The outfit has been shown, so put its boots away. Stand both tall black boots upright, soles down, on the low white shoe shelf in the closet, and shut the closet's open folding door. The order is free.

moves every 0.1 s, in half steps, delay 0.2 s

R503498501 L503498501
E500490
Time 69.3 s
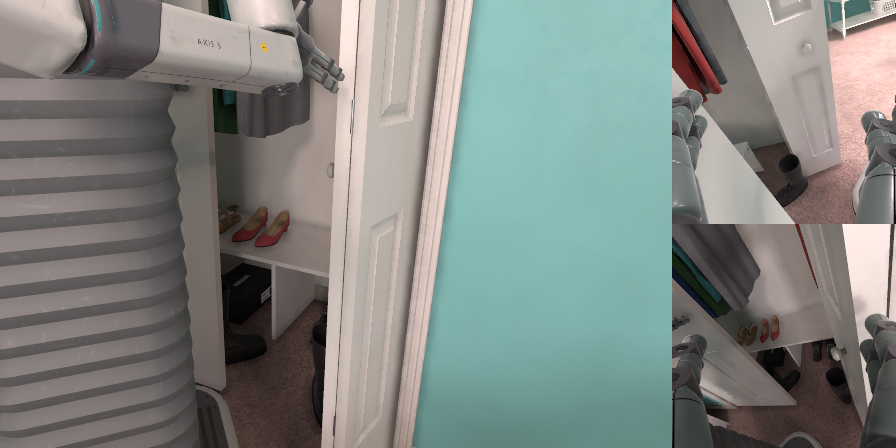C521 R486506462512528595590536478126t500425646i512574647m488574647e430486327 L393534558592518464460534415126t500575645i512426647m488426647e316488496

E501465
E502432
E503406
E503397
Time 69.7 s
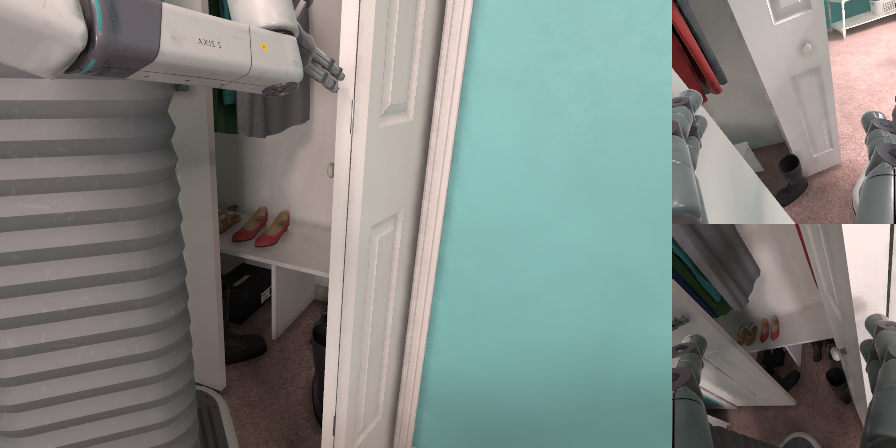C521 R486506462512528595591536478126t500425646i512574647m488574647e430486327 L393534558592518464460534415126t500575645i512426647m488426647e316488496

E503411
E502441
hold
hold
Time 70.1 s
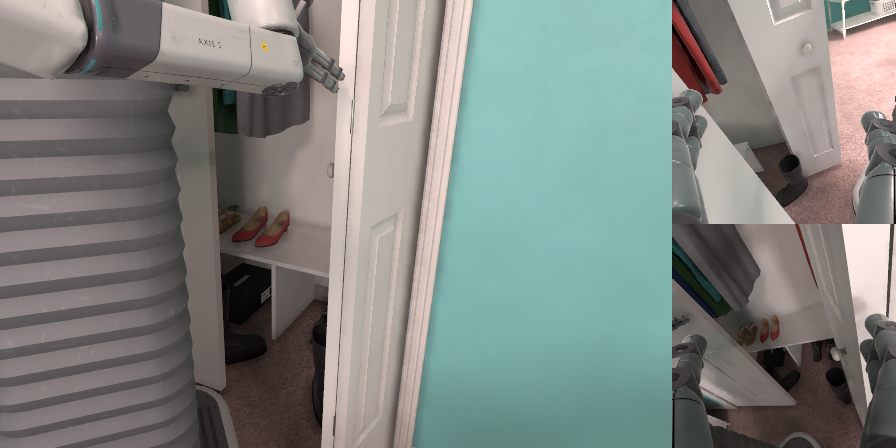C521 R486506462512528595591536478126t500425646i512574647m488574647e430486327 L393534558592518464460534415126t500575645i512426647m488426647e316488496

hold
hold
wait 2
R518510491497500499500t500503500i500498500m500498500 L499494491493502497500t500497500i500503500m500503500
R539522479494498499500t500508500i500492500m500492500 L499488479486504492500t500492500i500509500m500509500
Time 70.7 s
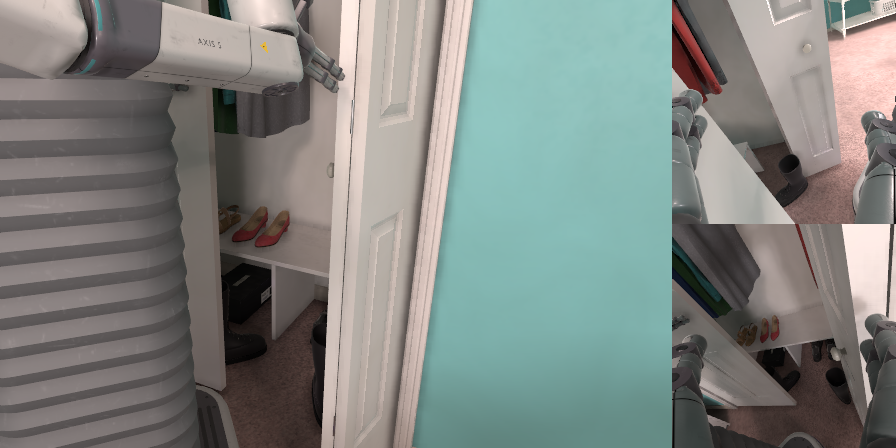C521 R486506462512528595591536478126t500425646i512574647m488574647e430486327 L393534558592518464460534415126t500575645i512426647m488426647e316488496

R556532468491496496500t500512500i500488500m500488500 L498484471478504488500t500488500i500512500m500512500
R568536461491494496500t500511500i500489500m500489500 L498482466474506485500t500489500i500511500m500511500
R581534455491492494500t500508499i500490499m500490499 L498484466471506483500t500491500i500511500m500511500
R592530451490488492500t500506500i500489500m500489500 L501486467467504480500t500493500i500511500m500511500
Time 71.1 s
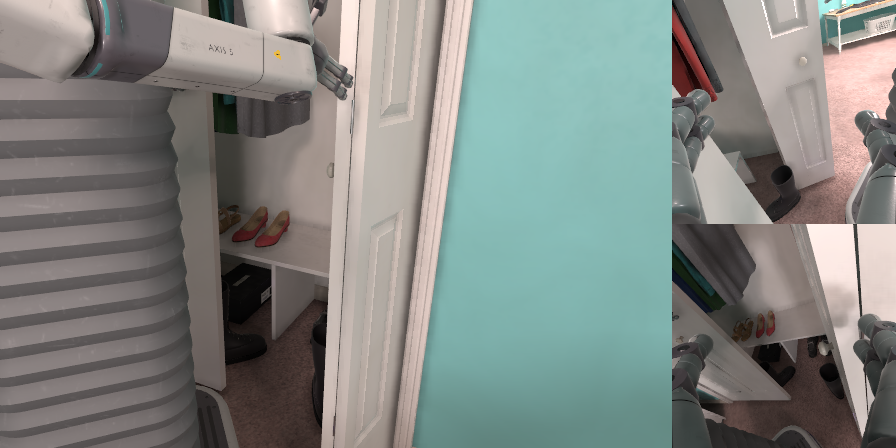C521 R492511458511532594591534478116t500433646i512566647m488566647e432486327 L393532555592510461460528413116t500567646i512434647m488434647e316488495

R591516461493480493500t500505500i500489500m500489500 L505488474467502480500t500495500i500511500m500511500e519516488
R585498474496474493500t500506500i500488500m500488500 L510494478465502481500t500495500i500511500m500511500e524520490
R569482490496472493500t500507500i500489500m500489500 L516500483465500481500t500494500i500511500m500511500
R556472503496470493500t500508500i500489500m500489500 L519508488463498483500t500492500i500511500m500511500
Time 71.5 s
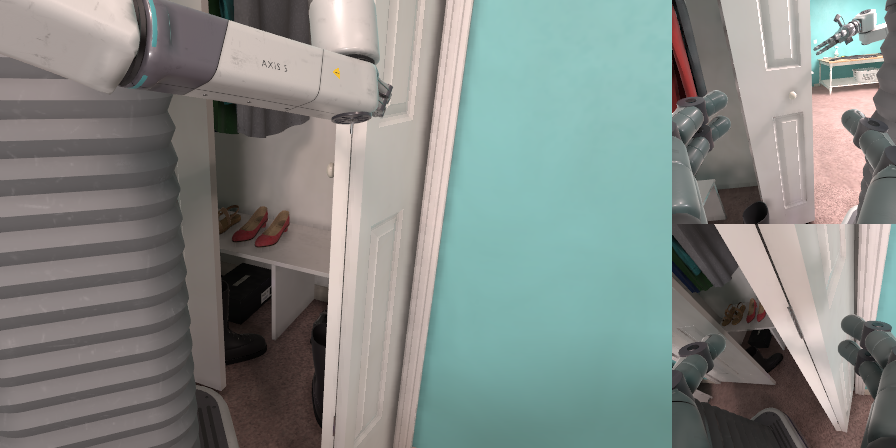C521 R509517448503537593595529485094t500442646i512553647m488553647e441487330 L392529548590489459460512409093t500557646i512448647m488448647e318490493

R538466512496468493500t500508500i500488500m500488500 L525516494463498485500t500491500i500505500m500505500e517514508
R525464518495470496500t500509500i500488500m500488500 L531526497463496490500t500491500i500504500m500504500e515514512
R517466516493474497500t500509500i500488500m500488500 L540536501463494492500t500491500
R510474513493480497500t500509500i500488500m500488500 L549546503462492495500t500501500i500503500m500503500e531524509
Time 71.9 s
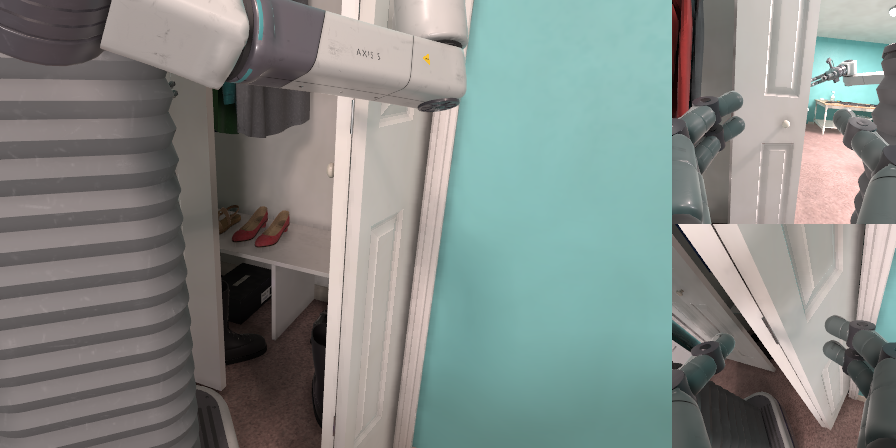C521 R521512448485539591597524506072t500451646i512540647m488540647e457487336 L396530545588468465461493408073t500549646i512459647m488459647e323493492

R506480510495486496500t500510500i500487500m500487500 L560556506462492502500t500491499i500511499m500511499e531524516
R502484508496490498500t500512500i500487500m500487500 L567566506463494509500t500497500i500501500m500501500
R500492504497494499500t500512500i500488500m500488500 L573574504466494514500t500490499i500506499m500506499
Rt500513500i500494500m500494500 L578578501468494517500t500500499i500495500m500495500
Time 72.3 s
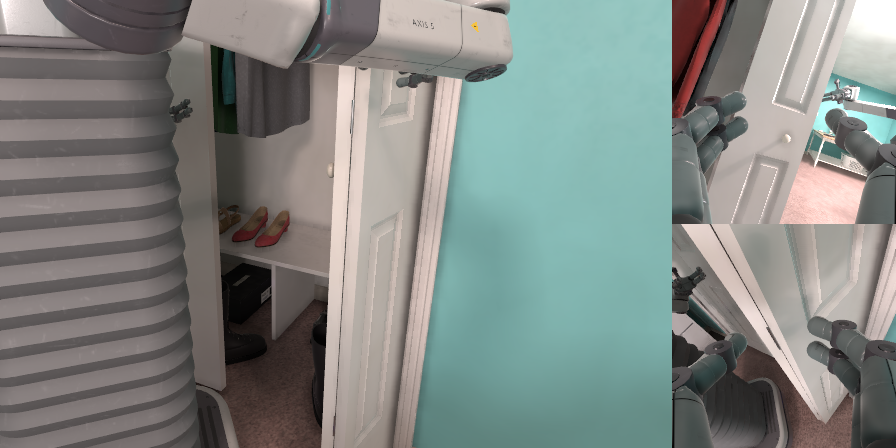C521 R523507450472543586595522520047t500461646i512525647m488525647e467485342 L406539546588458480465469412063t500543646i512463647m488463647e329498495

R498498501t500513500i500495500m500495500 L580580500473496521500t500501500
Rt500513500 L577578500478498525500
Rt500506498i500493498m500493498 L576578498482498528500i500498500m500498500
Rt500502500i500499500m500499500 L577578495485498528500e548518506
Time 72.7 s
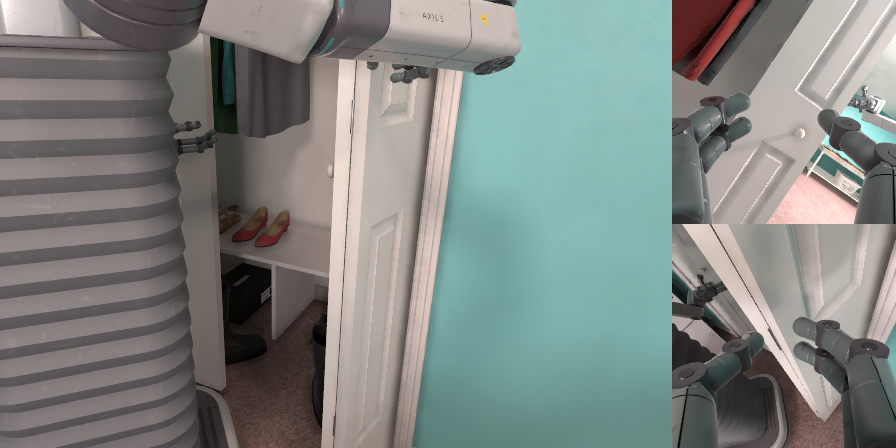C521 R524506451470544585595522522022t500477646i512515647m488515647e468484343 L422556546593465492473446421057t500538645i512464646m488464646e339504497

Rt500502500 L577578495488500531500e547518508
L577578495490502534500e543514513
L577578495494502536500
Ri500501500m500501500 L576576498499502536500
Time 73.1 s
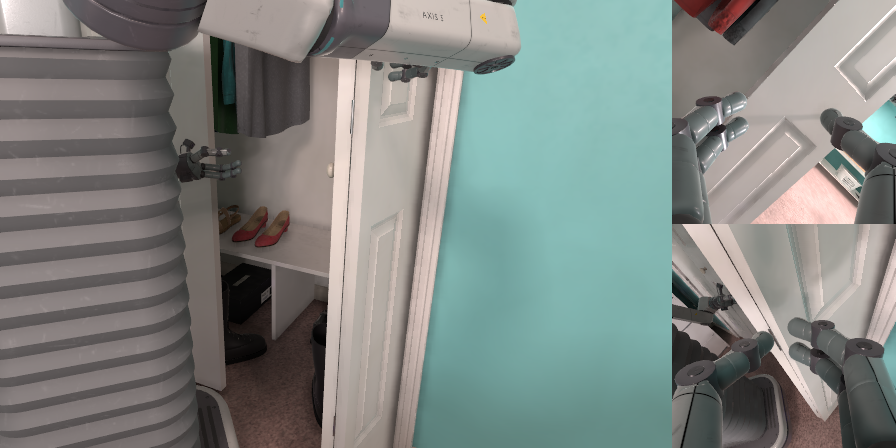C521 R524506451470544585595522522012t500483645i512512647m488512647e468484343 L439573545598483496485433427061t500539646i512462646m488462646e350508500

Rt500501500 L574574499504502537500
L574570502508502540500
L571560505510502539500
L569554509514502538500
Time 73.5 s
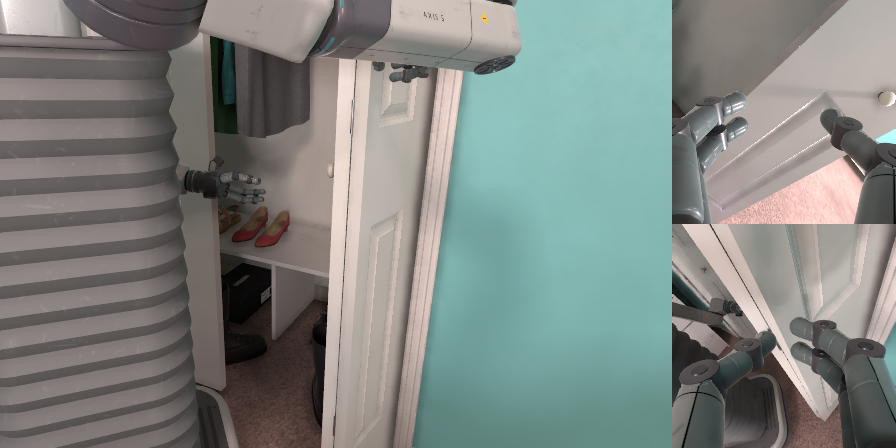C521 R524506451470544585595522522011t500485646i512513647m488513647e468484342 L456591544599509494502430428061t500539646i512462646m488462646e360511504

L566544516520500537500
L561536519521500534500
L557524521523498530500
L556514527527498528500
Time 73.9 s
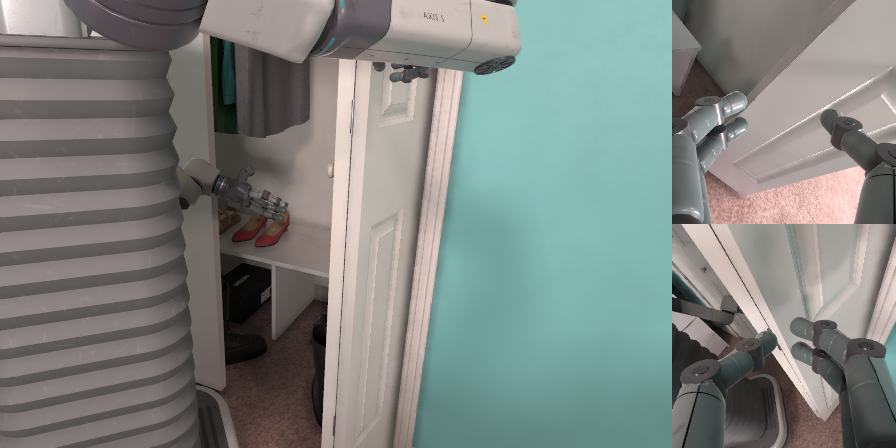C521 R524506451470544585595522522011t500486646i512513647m488513647e468484343 L471604546594535496519441421061t500539646i512462646m488462646e369512508

L554502530528496527500
L549494538530496526500
L546486540532494522500
L541480543533494520500
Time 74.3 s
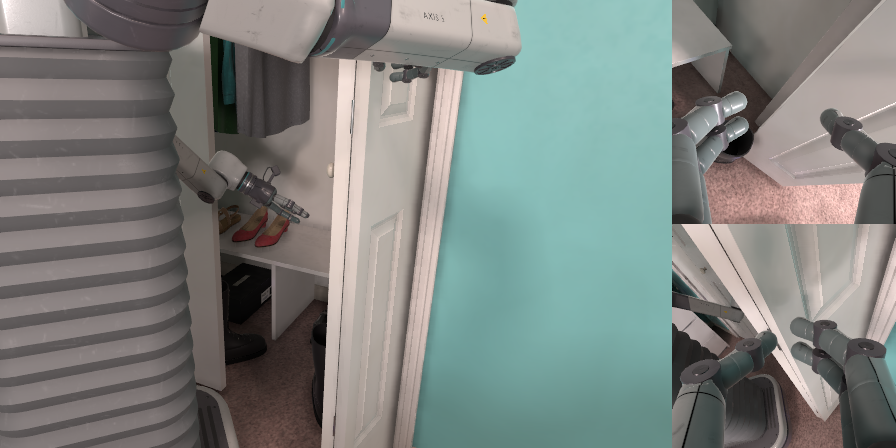C521 R524506451470544585595522522011t500486646i512513647m488513647e468484342 L483608551584553506530462412061t500539646i512462646m488462646e377512510

L535474542530492519500
L531470539529492517500
L521472534524492513500
L515474528520494509500
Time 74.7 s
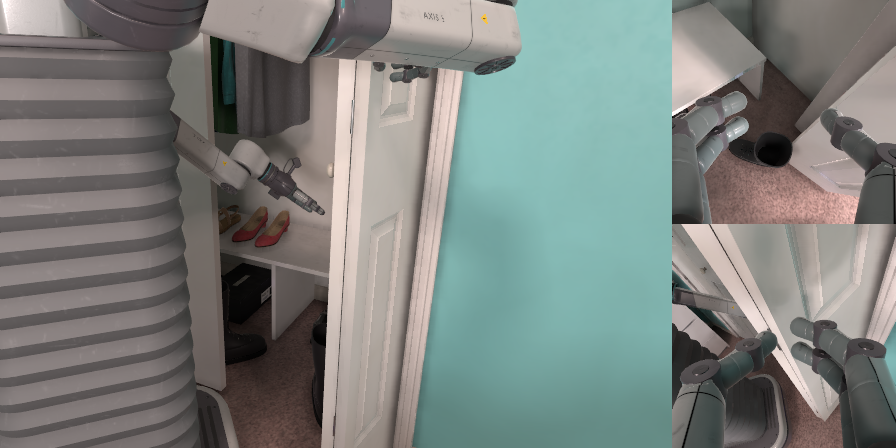C521 R524506451470544585595522522011t500486646i512513647m488513647e468484342 L492605560575562523538489408061t500539646i512462646m488462646e383512510

L508480521516496507500
L504484514512496504500
L500490507
L499494503
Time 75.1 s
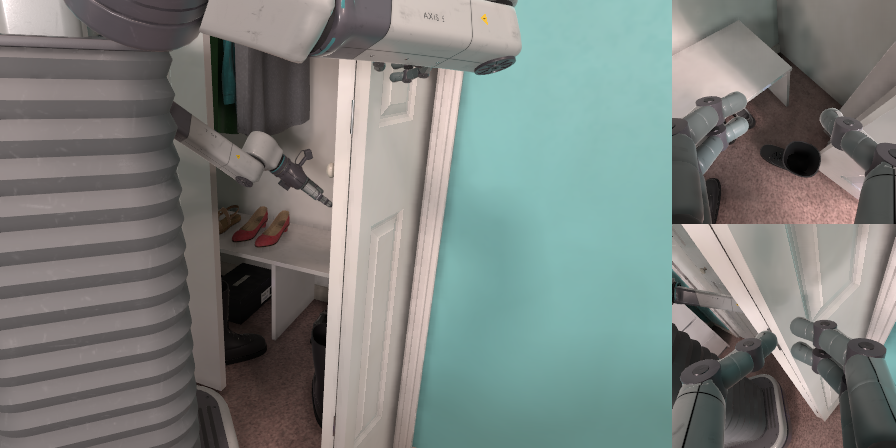C521 R524506451470544585595522522011t500486646i512513647m488513647e468484342 L496600567569563536542506409061t500539646i512462646m488462646e388511507

hold
hold
hold
hold
R496494500 L497496502
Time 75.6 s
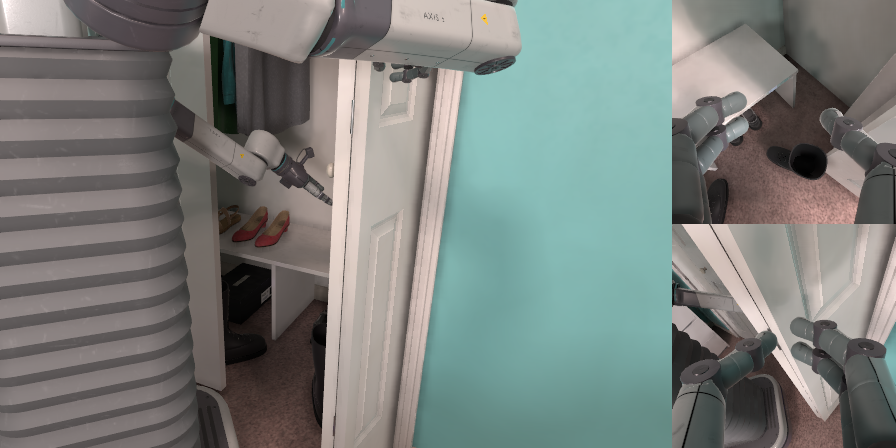C521 R524506451470544585595522522011t500486646i512513647m488513647e468484342 L497599567568562539543509410061t500539646i512462646m488462646e390511504

R494494501 L496496500
hold
L498496501
hold
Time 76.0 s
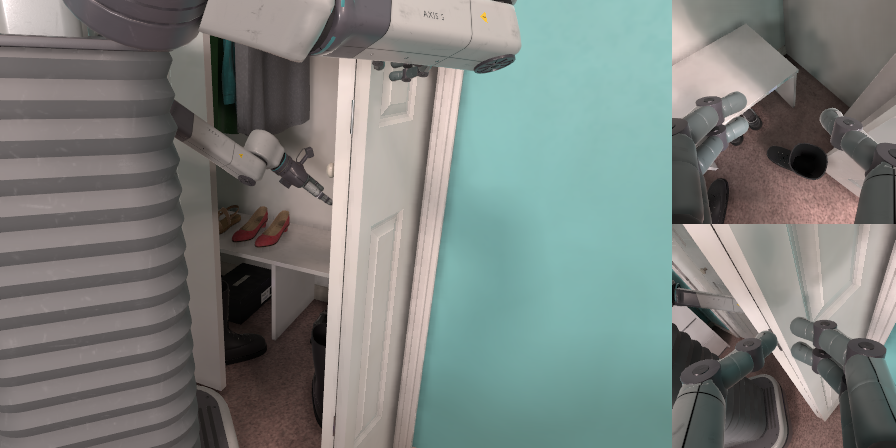C521 R523505451470544585595522522011t500486646i512513647m488513647e468484342 L496599567568562539543509410061t500539646i512462646m488462646e389511505

hold
R498500501 L498500501
R498506501e501510502 L498506501e501508502
R497514502e501518502 L498514501e499518503
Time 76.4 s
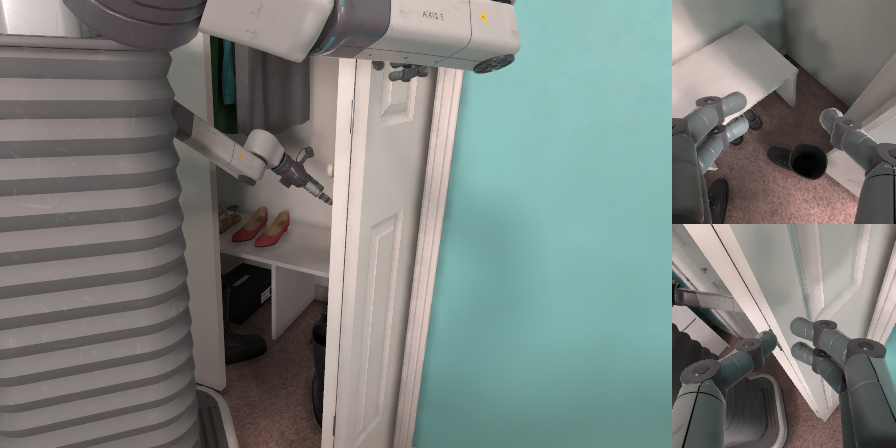C521 R523505451470544585595522522011t500486646i512513647m488513647e468484342 L496599567568562539543509410061t500539646i512462646m488462646e389511505

R497522502e502526499 L497524499e498528501
R497526502e502530499 L497530499e500532500
R498532501e502536499 L498534501e499538503
R497538499e502542499 L498540501e505542497
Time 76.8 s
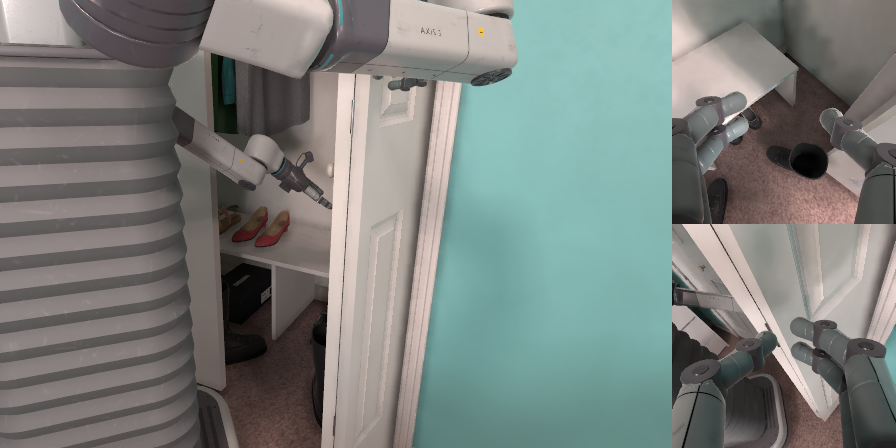C521 R523510451470544585595522522011t500486646i512513647m488513647e468487342 L496603567568562539543509410061t500539646i512462646m488462646e389514505

R496546500e502546499 L498548501e514544492
R497550502e501546502 L499554498e526540484
R497548502e501546502 L499552498e517542490
R498544501e503546501 L497546499500500500500e503546501
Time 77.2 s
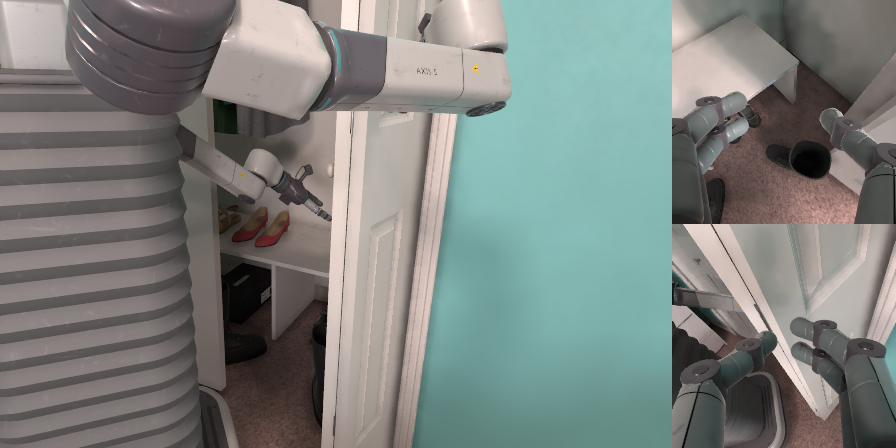C521 R523520451470544585595522522011t500486646i512513647m488513647e468496342 L496612568568563539543509410061t500539646i512462646m488462646e390522503

R498540501e503544498 L497542502e492548510
R497540502e503544501 L498542501e498546504
R497542502e503546501 L497544499e498548504
R498540501e503544498 L499542498e496546505
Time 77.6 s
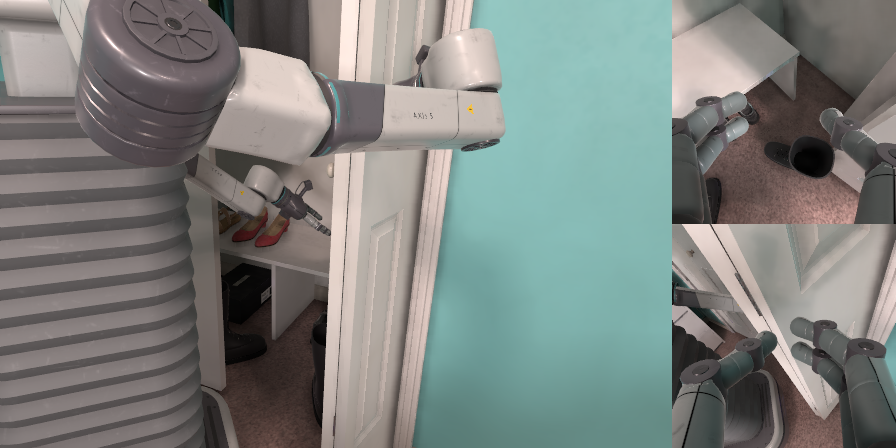C521 R524530451470544585595522522011t500486646i512513647m488513647e468505342 L496623567568563539543509410061t500539646i512462646m488462646e392532503

R497540499e503544498 L497542502e487548513
R497540499e503544498 L498542501e488548512
R497542502e504546500 L497544502e492548510
R497540502501500502500e504544500 L497540499e485548518
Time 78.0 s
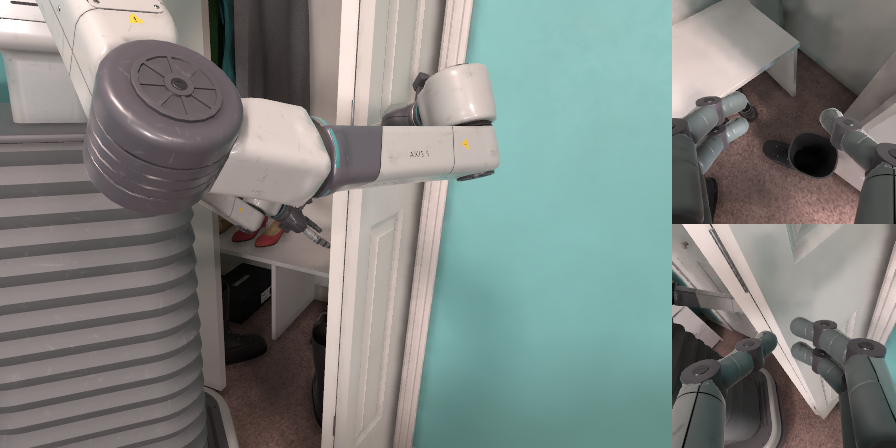C521 R523539451470544585595522522011t500486646i512513647m488513647e469515341 L496633567568563539543509410061t500539646i512462646m488462646e390542504

R498538501e504542500 L497538502e481546523
R497540499e504542500 L498540501e495544508
R497542499e503544498 L498542501498500501500e495546508
R497540499e505544497 L499540498e506546487
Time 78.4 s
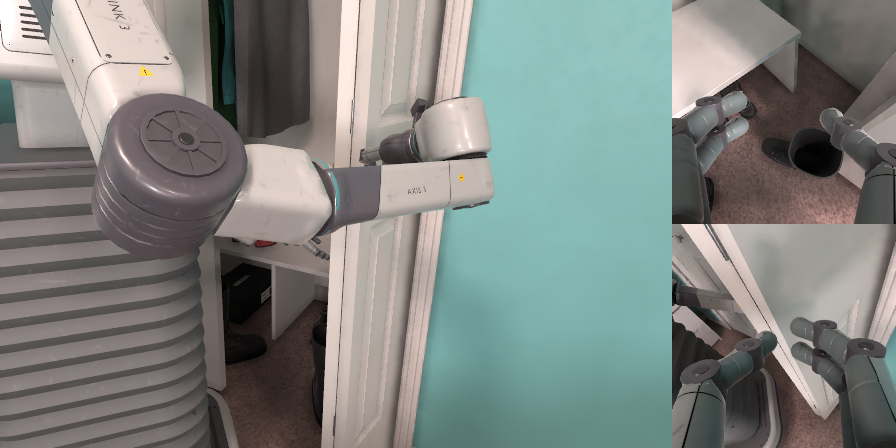C521 R524549451470543585595523522011t500486646i512513647m488513647e469524341 L496642567568563539543509410061t500539646i512462646m488462646e387552507

R498542501e506544499 L496544498e508544483
R498542501e506544499 L498542497e505544490
R498540501e506542499 L497540502e498546504
R497536502e506542499 L498538501e493546507
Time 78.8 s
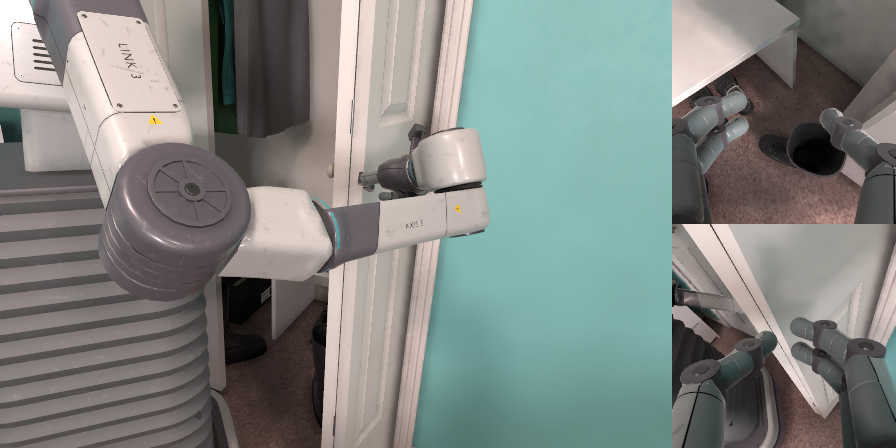C521 R523558451470544585595523522011t500486646i512513647m488513647e470533340 L496652567567564538543509410061t500539646i512462646m488462646e388562506

R497540502e506544499 L497540502e498546504
R498540501e506544499 L498540501e498546504
R497542499498500501500e506544499 L497542499e498546504
R497540499e507544496 L497540499e494548506
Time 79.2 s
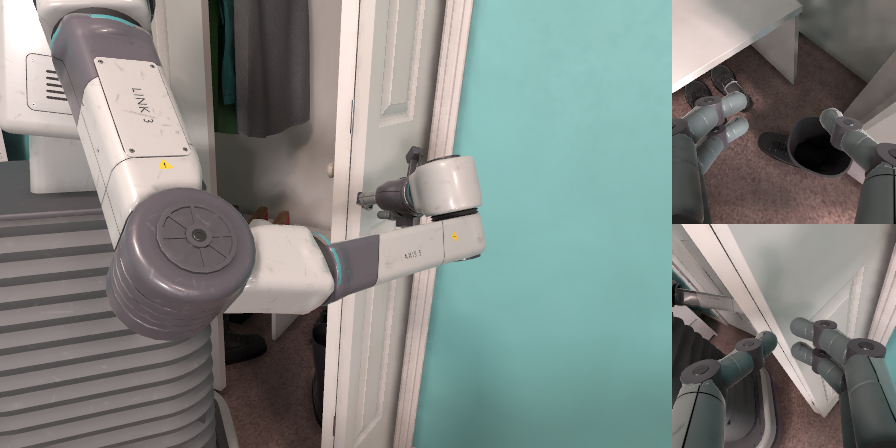C521 R523567451470544585595523522011t500486646i512513647m488513647e471542339 L495661567567564538543509410061t500539646i512462646m488462646e386572507

R497538502e507544496 L498540501e494548506
R497544502e505546497 L498544501e499550506
R498542501e505546497 L498542501e499548506
R497540499e505544497 L500538500e495548508
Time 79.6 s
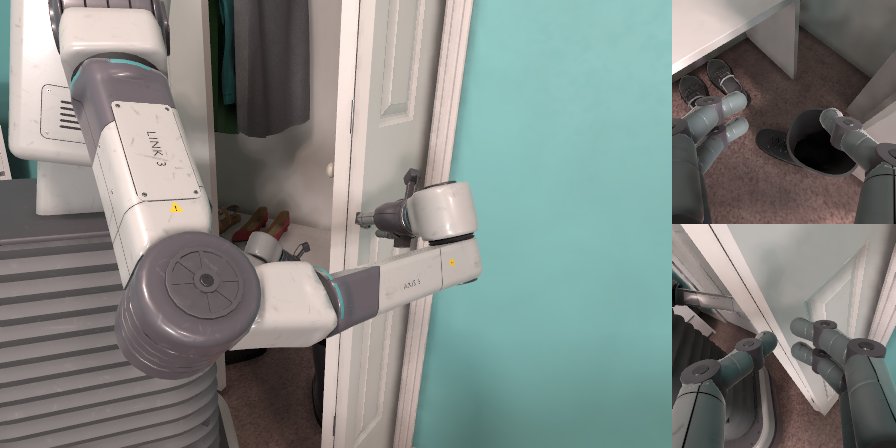C521 R523576451469544584595524522011t500486646i512513647m488513647e472551338 L495670567567564538543509410061t500539646i512462646m488462646e385582508

R497540499e507544496 L498540501e495548508
R498538501e507544496 L498540501e496548505
R498540501e508548498 L500540500e496548505
R498538501e508548498 L500540500e495550508
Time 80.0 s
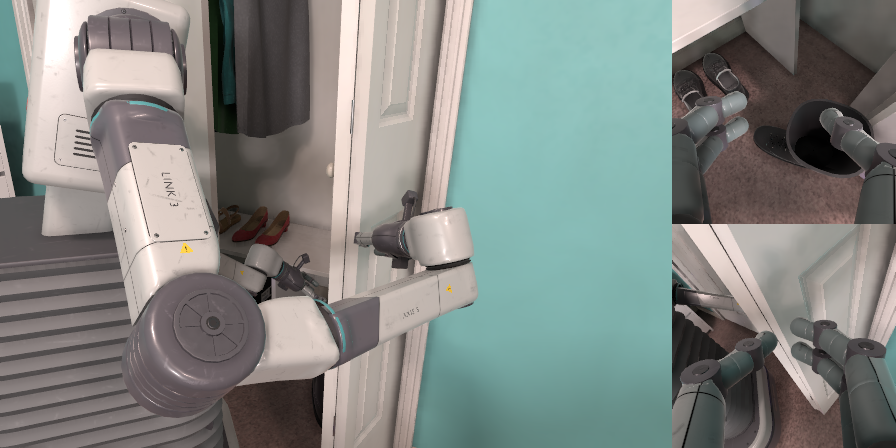C521 R523585451469544584595524522011t500486646i512513647m488513647e473560336 L495679567567564538543509410061t500539646i512462646m488462646e384592509

R498536501e507546496 L498536501e494548509
R496536500502500499500e507546496 L500536500e494548509
R496530500e507546496 L500532500e490548511
R497526499e510544496 L499526503e485546518
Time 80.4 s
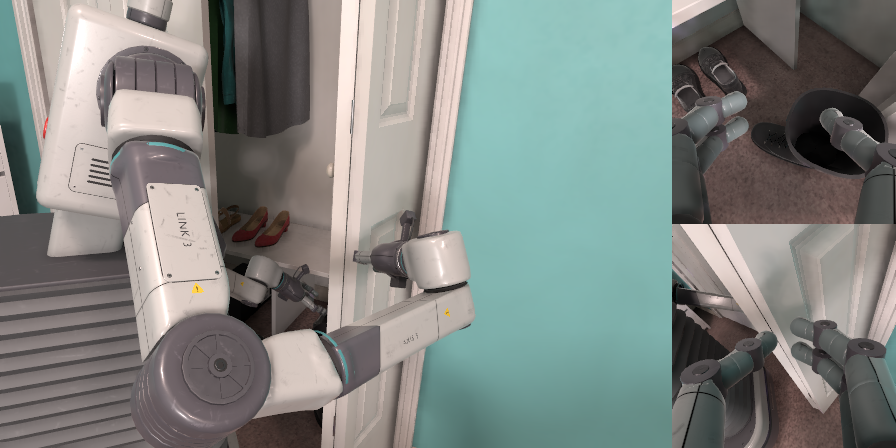C521 R524594451470544584595523522011t500486646i512513647m488513647e474570335 L495687567567564538543509410061t500539646i512462646m488462646e382602510

R498520501e509536499 L501520502e488536515
R498510501e506524501 L501510502501500497500e497522507
R497502499501500497500e502514503 L503502501e503510501
R494500499e500508504 L498500501e504504500
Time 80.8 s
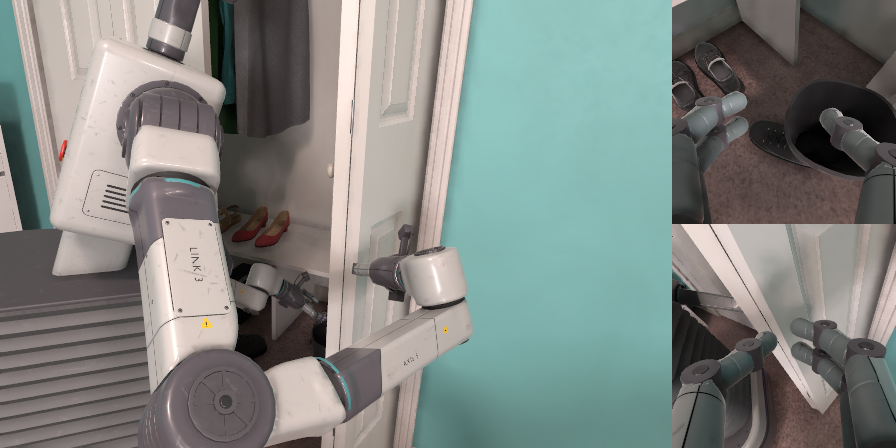C521 R524599451470544585595523522011t500486646i512513647m488513647e475578334 L496693567567563538543509410061t500539646i512462646m488462646e379611514

L500500500e506502499
Le504500500
hold
L497502499
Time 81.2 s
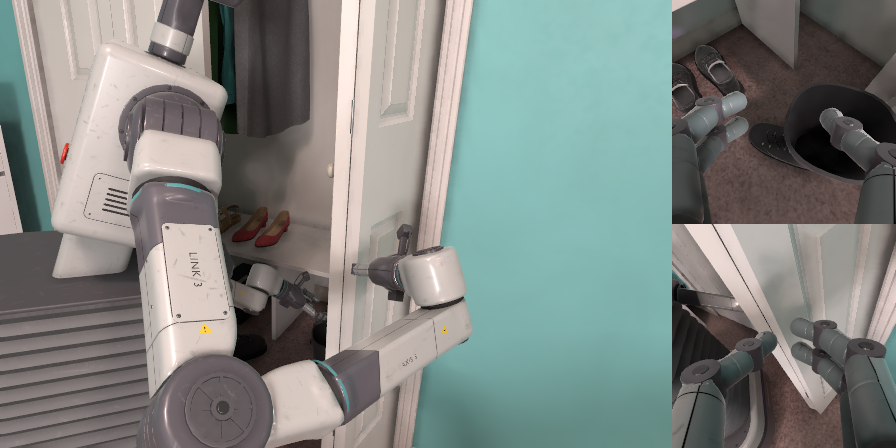C521 R523599451470544585595522522011t500486646i512513647m488513647e475580334 L496692568568563538543508410061t500539646i512462646m488462646e379612514

L498498501500502500500t500495500i500505500m500505500
L497494502497508499500
L497496502493514497500t500495500i500505500m500505500
L497504502492516498500t500495500i500505500m500505500
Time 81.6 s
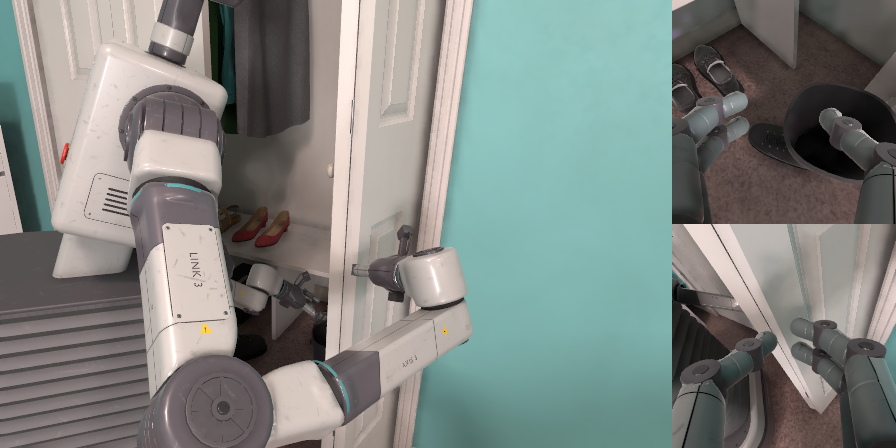C521 R523599451470544585595522522011t500486646i512513647m488513647e475580334 L497692568568563538542508410057t500537646i512464646m488464646e379612514

L504522502492516498500t500495500i500505500m500505500
L511548507493516500500t500495500i500505500m500505500
L518566510493512500500t500495500i500505500m500505500
L520568509t500494500i500505500m500505500
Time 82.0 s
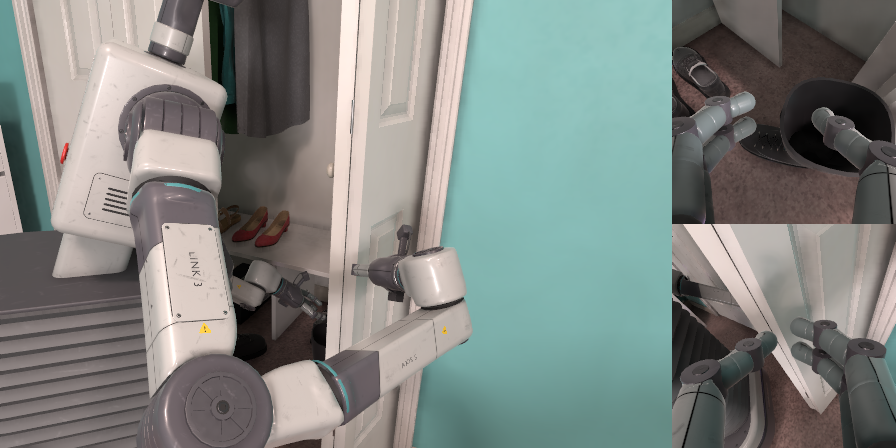C521 R523599451470544585595522522011t500486646i512513647m488513647e475580334 L497695568573563526532503405045t500532646i512469647m488469647e375611526

L518560506497502499500t500494500i500505500m500505500
L511546503t500494500i500505500m500505500
L509534504t500494500i500505500m500505500
L506524501t500494500i500505500m500505500
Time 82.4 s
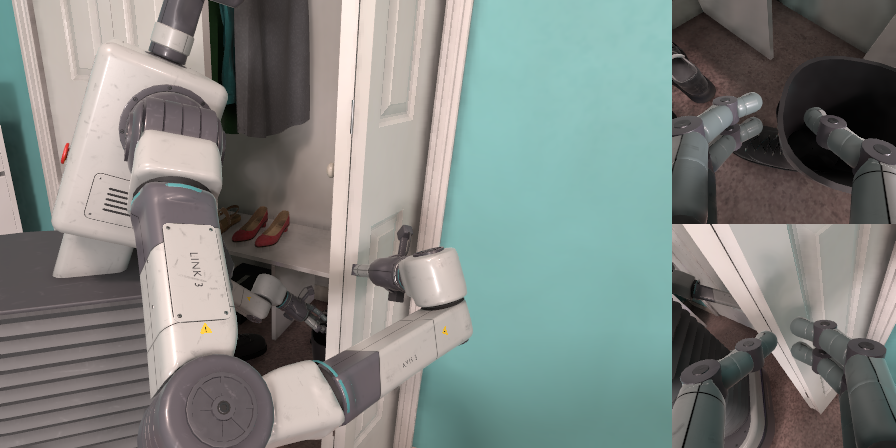C521 R523600451470544585595522522011t500486646i512513647m488513647e475580334 L501709569574564521528500404033t500525646i512475647m488475647e388614525

L503514501t500494500i500505500m500505500
Lt500494500i500505500m500505500
Lt500494500i500505500m500505500
L498500501t500494500i500505500m500505500
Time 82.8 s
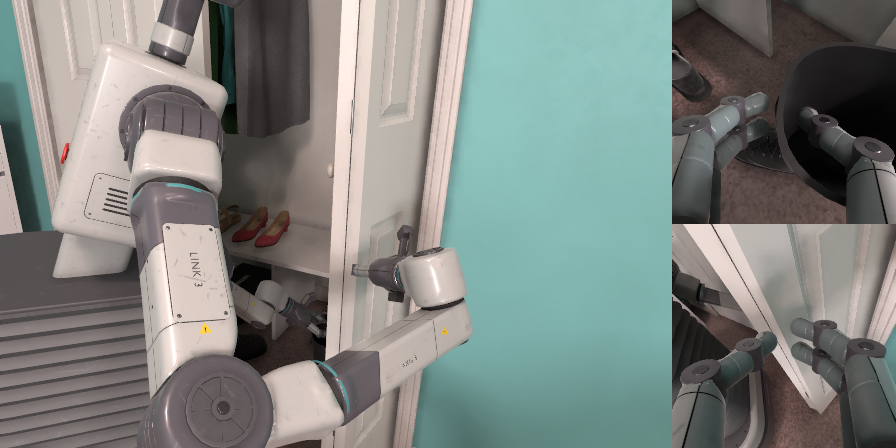C521 R523600451470544585595522522011t500486646i512513647m488513647e475580334 L503713570574564521528500404021t500518646i512481647m488481647e396615522

Lt500494500i500505500m500505500
Lt500494500i500505500m500505500
Lt500494500i500505500m500505500
Lt500499499i500505500m500505500
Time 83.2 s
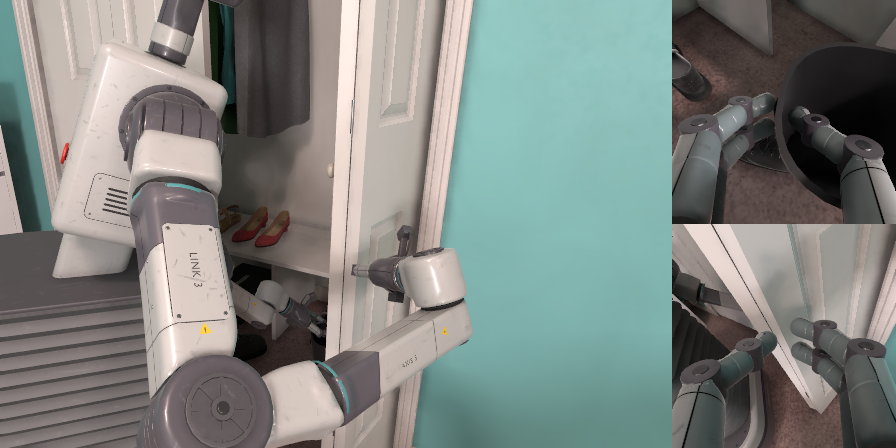C521 R523600451470544585595522522011t500486646i512513647m488513647e475580334 L503713569574564521528500404009t500512646i512486647m488486647e396615522

Lt500500499i500505500m500505500
Li500505500m500502500
Lt500498500i500503500
Lt500488495i500506497m500507497
Lt500479489i500513493m500514493
Lt500472483i500520489m500521489
Lt500474484
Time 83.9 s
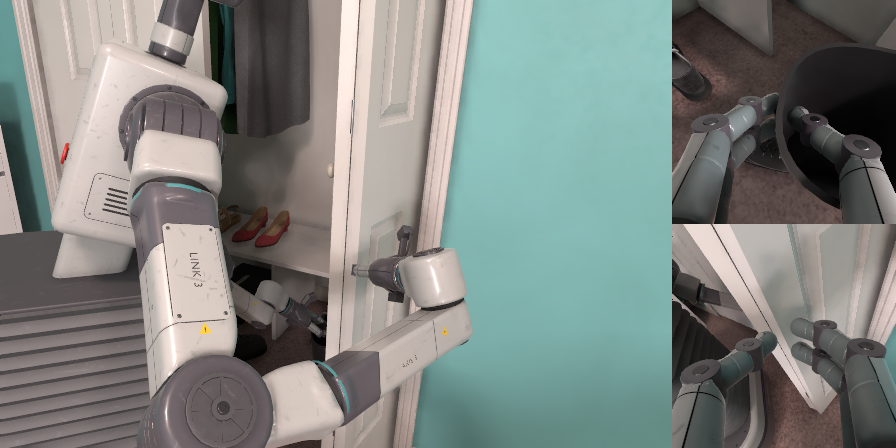C521 R523600451470544585595522522011t500486646i512513647m488513647e475580334 L503713569573564521528500404001t500510646i512492647m488492647e396615522

L496492505
L490482511t500476487i500517491m500518491
L484468519502498499500t500481490i500514493m500515493
L481454526502494499500t500478488i500516492m500517492
L471440537499488498500t500476486i500518491m500519491
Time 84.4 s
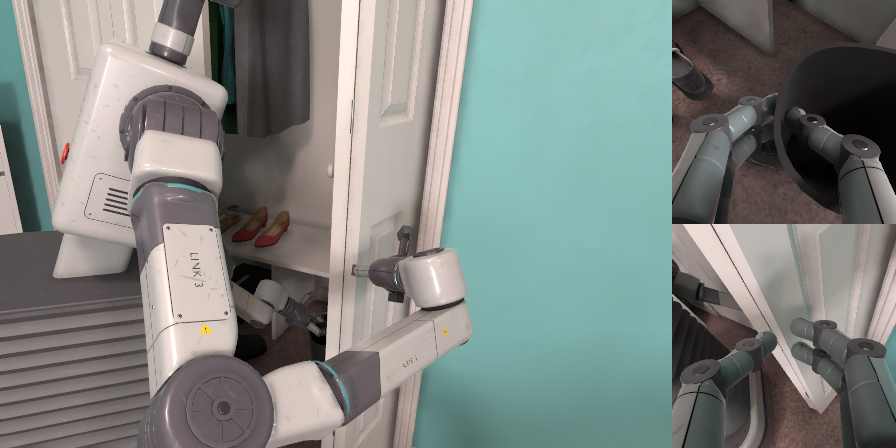C521 R523600451470544585595522522011t500486646i512513647m488513647e475580334 L502713570573565521528500404000t500509645i512493646m488492646e394615523

L464430552499478498500t500475485i500519490m500520490
L460428562499468498500e456488508
L463434562502462499500e475494490
L468438562502462499500e490500480
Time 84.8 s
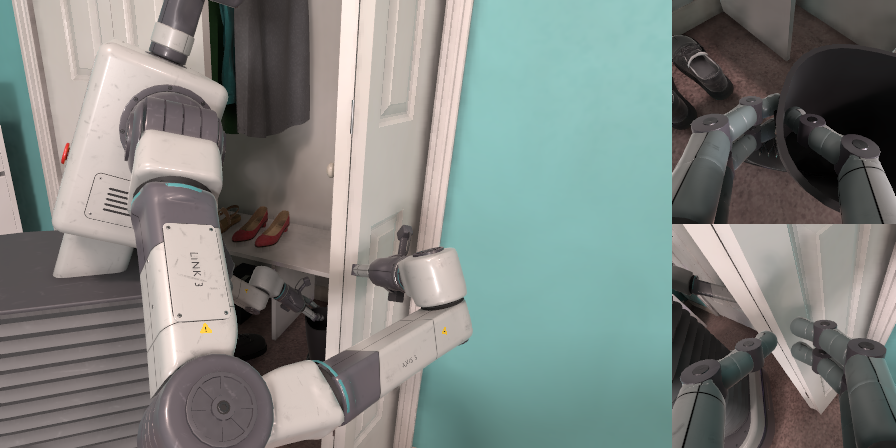C521 R523600451470544585595522522011t500486646i512513647m488513647e475580334 L496702579571565528537500407000t500509645i512493646m488492646e382613529

L473444556500460500500e504504472
L479446553502460499500e521508461
L481446549502460499500e538512446
L483446545500462500500e546512448
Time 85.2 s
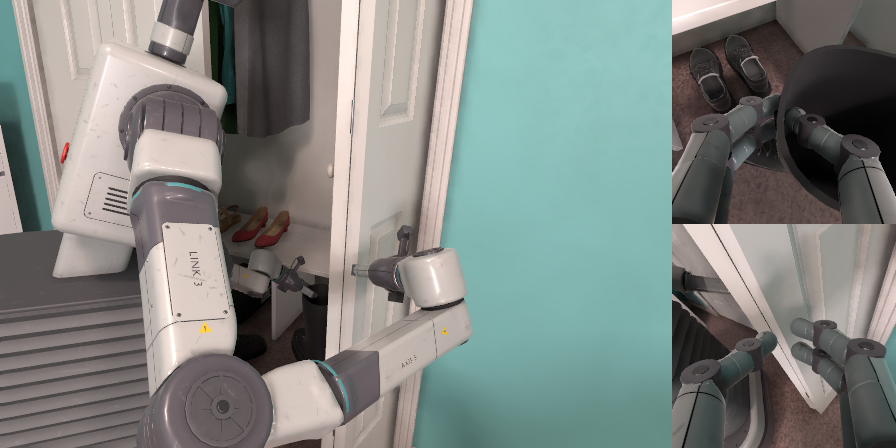C521 R523600451470544585595522522011t500486646i512513647m488513647e475580334 L490690592561565546560500420000t500509645i512493646m488492646e378612526

L487442543500462500500e547510462
L487436541502462499500e547508473
L491426539502460499500e550508479
L496412535502462499500e553506484
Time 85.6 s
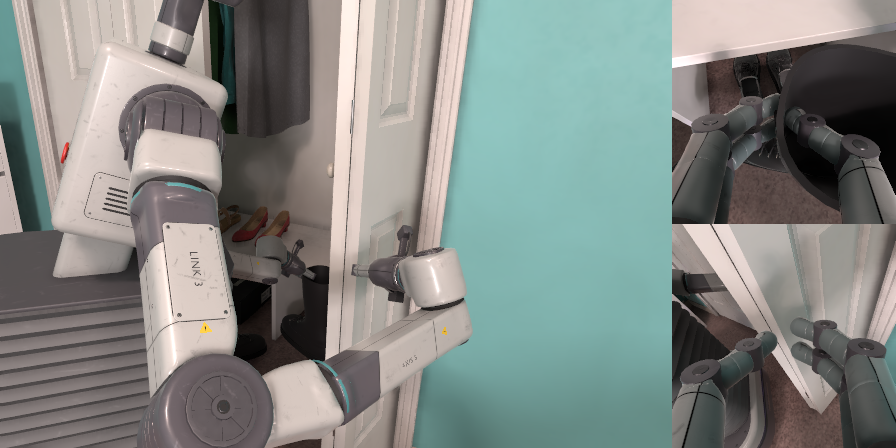C521 R523600451470544585595522522011t500486646i512513647m488513647e475580334 L487680603546565561580500440000t500509645i512493646m488492646e385614517

L502396529502466499500e555506490
L505388523500470500500e555504494
L512384516500476500500e555502502
L518382515500484500500
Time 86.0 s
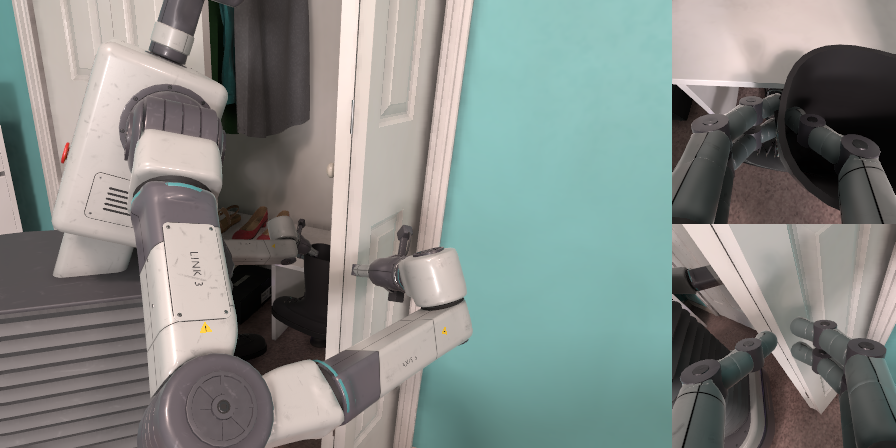C521 R523600451470544585595522522011t500486646i512513647m488513647e475580334 L485663611528564571593500464000t500509645i512493646m488492646e394615512

L523384514501490502500
L528386518503494501500
L532388522502496499500e560496536
L538394531500500500500
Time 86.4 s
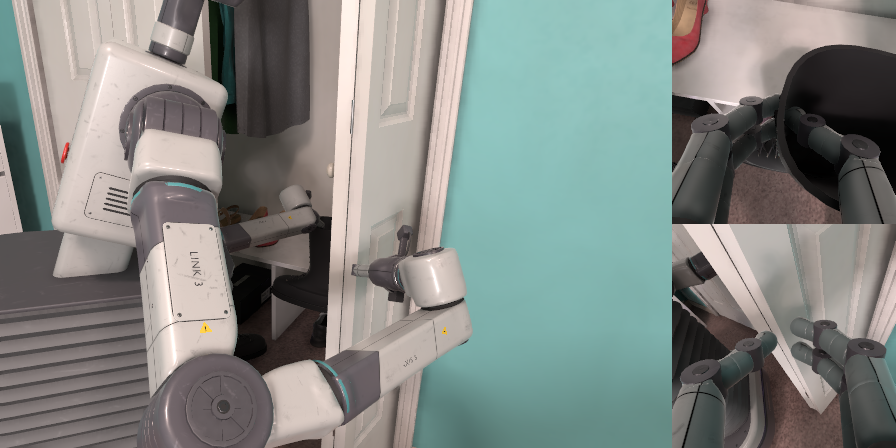C521 R523600451470544585595522522011t500486646i512513647m488513647e475580334 L489640614518565574597500476000t500509645i512493646m488492646e405615512

L542400542500504500500
L547410553502506499500
L550424566502508499500e563478576
L550436577502508499500e560470583
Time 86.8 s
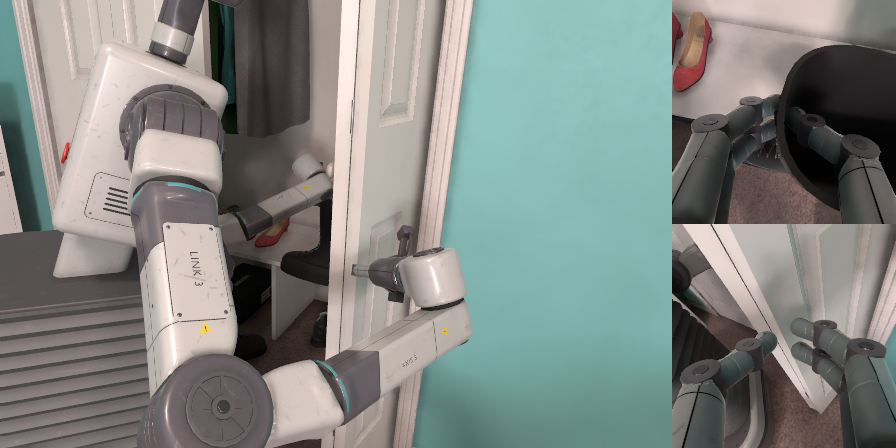C521 R523600451470544585595522522011t500486646i512513647m488513647e475580334 L497618621518564574597501476000t500509645i512493646m488492646e419614520

L550448585502508499500e557464582
L550456589501510497500e554458580
L549468592499510498500e548454578
L548474597502510499500
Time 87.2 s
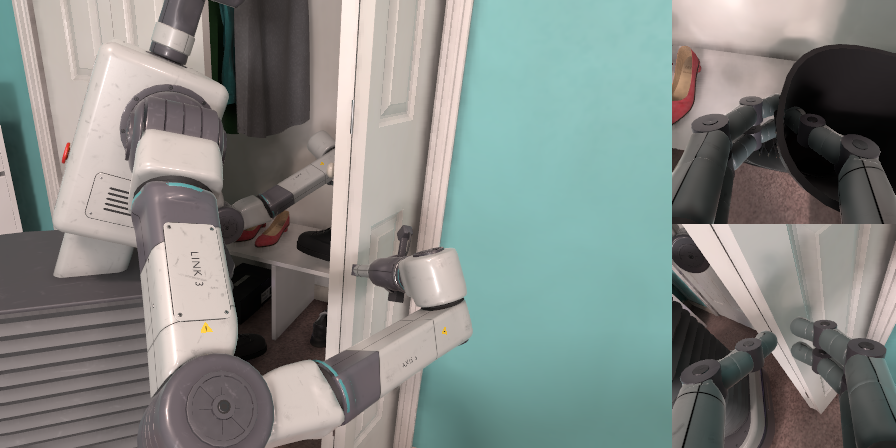C521 R523600451470544585595522522011t500486646i512513647m488513647e475580334 L509605636522564574596501471000t500509645i512493646m488492646e432608536

L546484594502510499500
L542492587502510499500
L538498577501510497500
L534504571501508497500
